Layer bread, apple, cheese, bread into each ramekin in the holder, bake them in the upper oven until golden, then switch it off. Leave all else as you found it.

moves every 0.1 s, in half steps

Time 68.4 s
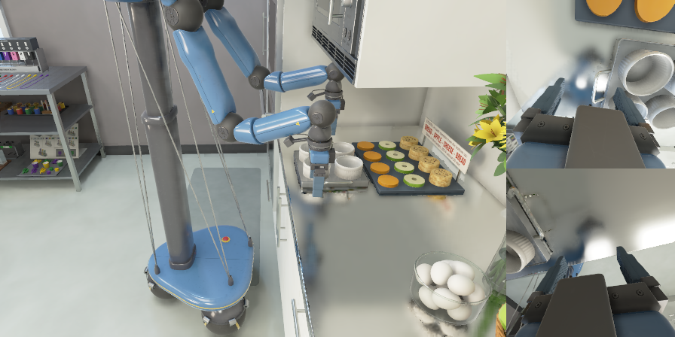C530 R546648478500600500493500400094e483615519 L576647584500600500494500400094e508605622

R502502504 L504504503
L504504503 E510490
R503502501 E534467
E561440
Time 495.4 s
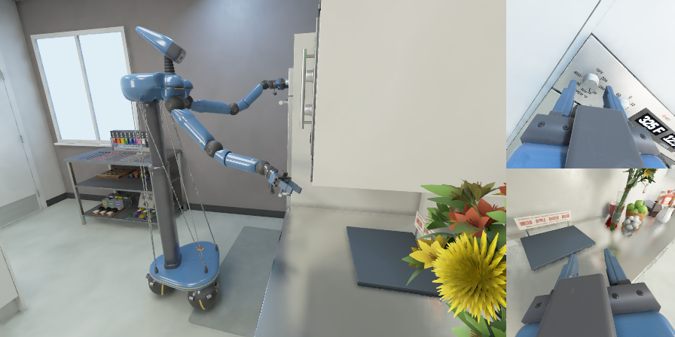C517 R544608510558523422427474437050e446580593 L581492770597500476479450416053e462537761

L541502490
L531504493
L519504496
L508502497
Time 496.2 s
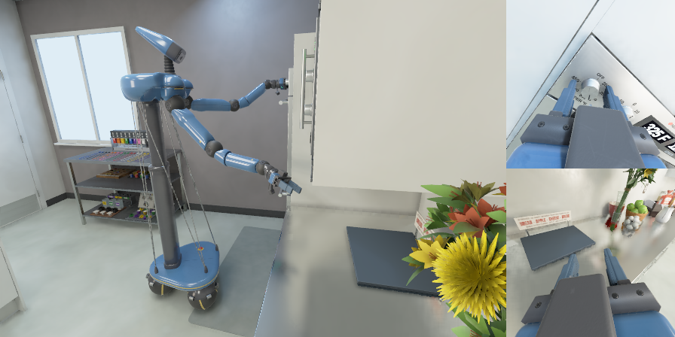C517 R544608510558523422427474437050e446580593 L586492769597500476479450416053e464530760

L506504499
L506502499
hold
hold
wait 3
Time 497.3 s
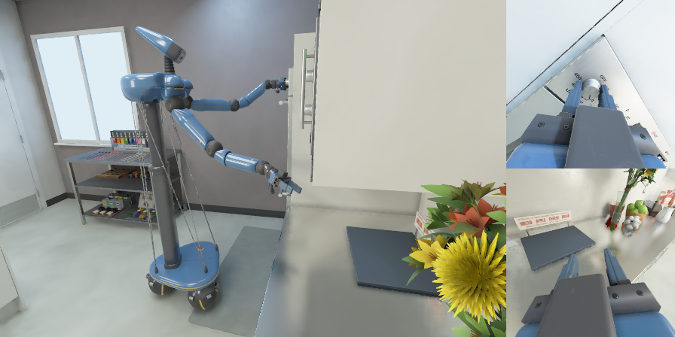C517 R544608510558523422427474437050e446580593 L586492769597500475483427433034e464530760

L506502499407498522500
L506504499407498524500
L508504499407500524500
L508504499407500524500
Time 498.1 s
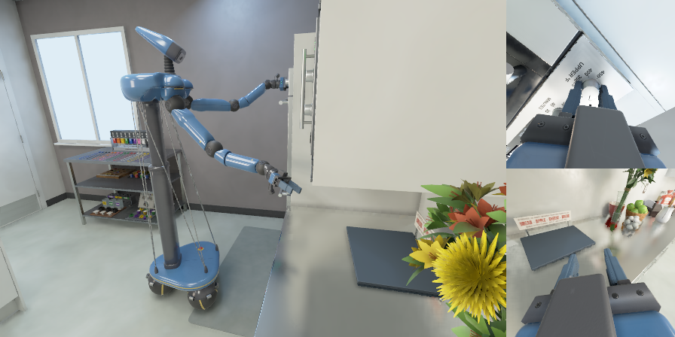C517 R544608510558523422427474437050e446580593 L586491769597499476514422561034e464530760

L506508499405502526500
L506508499407502524500
L506508497419502521500
L506508497432502519500
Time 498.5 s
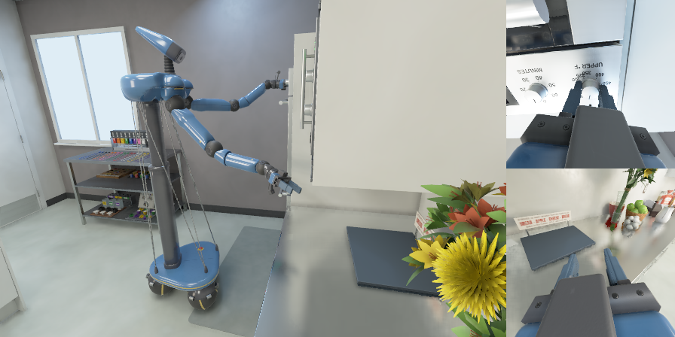C517 R544608510558523422427474437050e446580593 L586491769597499476523479595034e464530760

L506508497446502516500
L506508497462502512500
L506508497479502508500
hold
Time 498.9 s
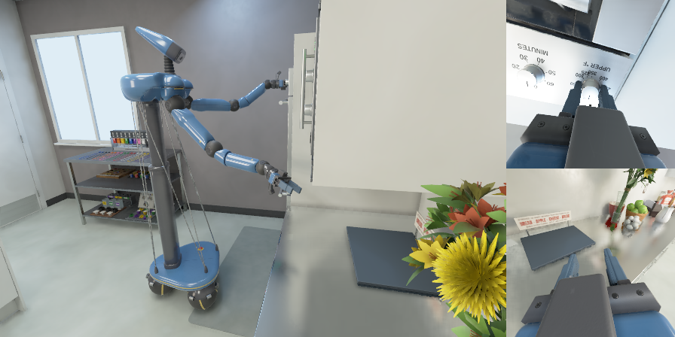C517 R544608510558523422427474437050e446580593 L585491770597499476524508597034e464530760

hold
L507508495500500502518
hold
hold
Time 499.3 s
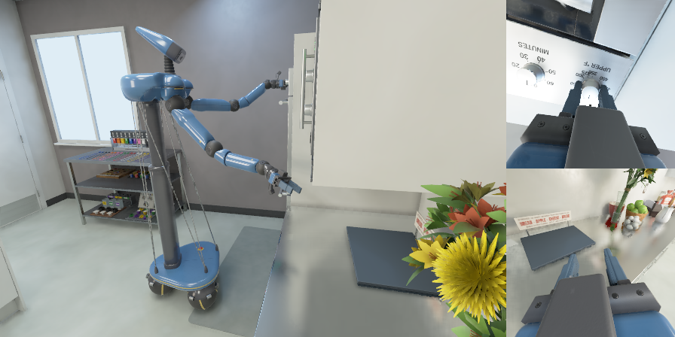C517 R544608510558523422427474437050e446580593 L585492769597500476524510597039e464530760

hold
hold
hold
L506502501
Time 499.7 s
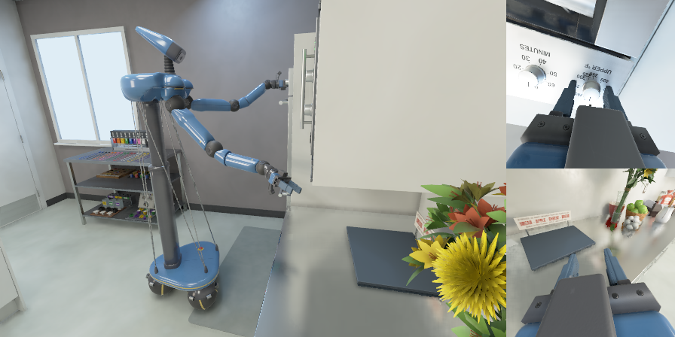C517 R544608510558523422427474437050e446580593 L586492769597500476524510597052e464530760

L498502502
L485504504
L467504509
L448502513
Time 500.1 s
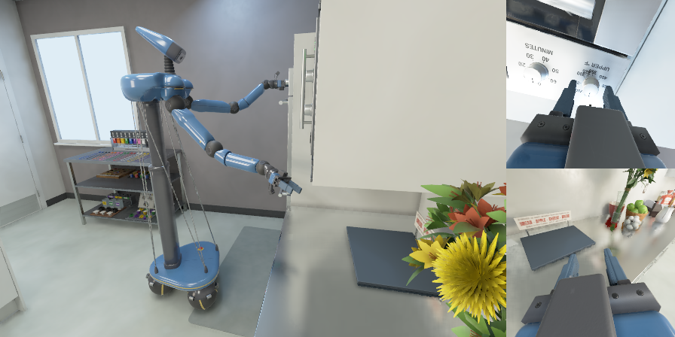C517 R544608510558523422427474437050e446580593 L581492770597500476524510597052e463536761

L430502517
L417504519
L424504518
L438502513
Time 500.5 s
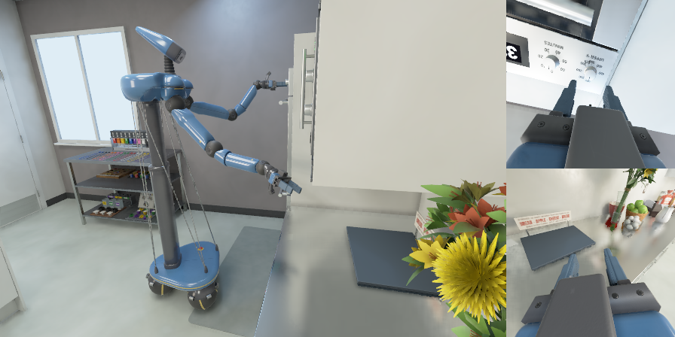C517 R544608510558523422427474437050e446580593 L564492775597500477523510597052e458549765

L459502508
L478504502
L494504497
hold
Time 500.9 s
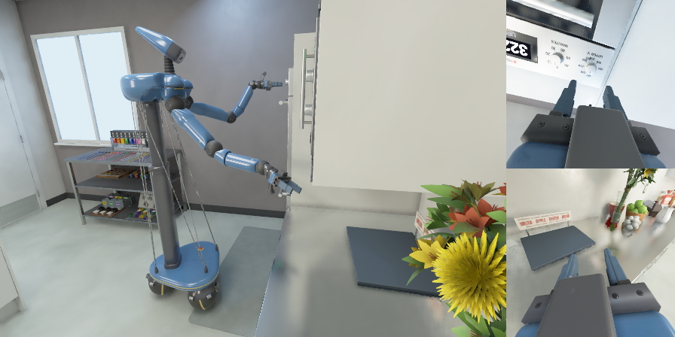C517 R544608510558523422427474437050e446580593 L556492776597500476524510597052e455553767

hold
hold
hold
hold
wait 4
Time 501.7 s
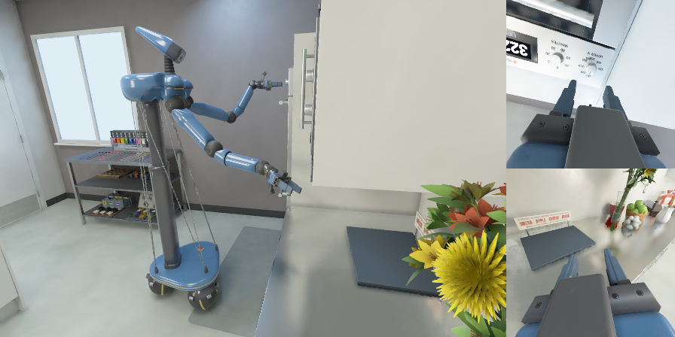C517 R544608510558523422427474437050e446580593 L557492776597500476524510597052e455553767

hold
hold
hold
hold
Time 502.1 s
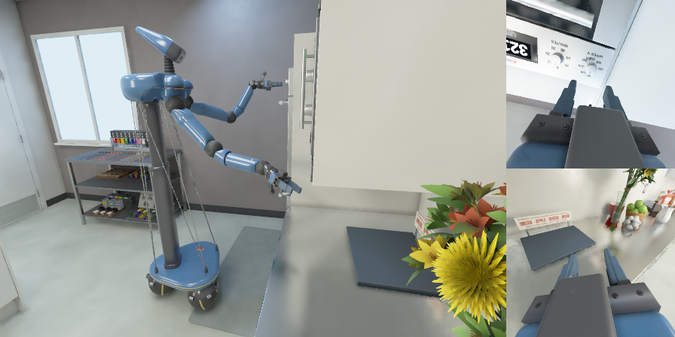C517 R544608510558523422427474437050e446580593 L557492776597500476524510597052e455553767

hold
hold
hold
hold
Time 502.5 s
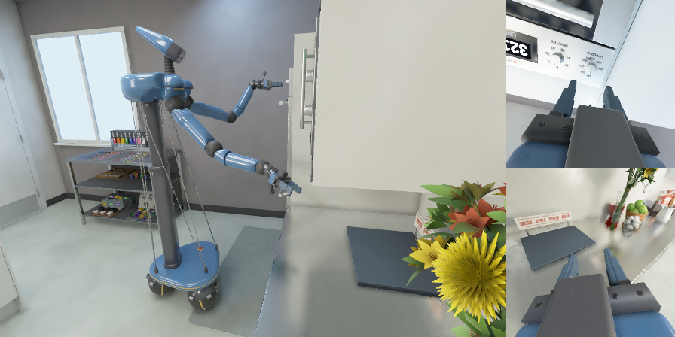C517 R544608510558523422427474437050e446580593 L557492776597500476524510597052e455553767

done
